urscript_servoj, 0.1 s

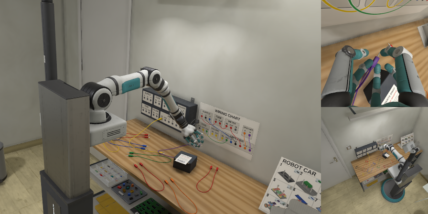R joints -4 76 65 112 -38 42, 788 -97 876, 35 -55 -76, -92 -35 -17, 40, tips 0 -36 147, 35 -11 147, 21 29 147, 1 12 145, -7 -10 145. Torso joints 837. Base. Camera -549 -986 1688, 68 65 -34, 71 -70 9
servoj([-0.0644, 1.3184, 1.1340, 1.9590, -0.6676, 0.7297])
rq_move(190)
set_thumb([0.000, -0.036, 0.147])
set_index([0.035, -0.011, 0.147])
set_middle([0.021, 0.029, 0.147])
set_ring([0.001, 0.012, 0.145])
set_little([-0.007, -0.010, 0.145])
set_torso([0.837])
set_base([0.000, 0.000, 0.0000])

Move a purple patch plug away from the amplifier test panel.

servoj([-0.0645, 1.2760, 1.1833, 1.9496, -0.6591, 0.7286])
rq_move(214)
set_index([0.034, -0.011, 0.147])
set_middle([0.021, 0.030, 0.147])
set_ring([-0.002, -0.001, 0.140])
set_little([-0.001, 0.003, 0.141])
set_base([0.000, 0.000, -0.0001])
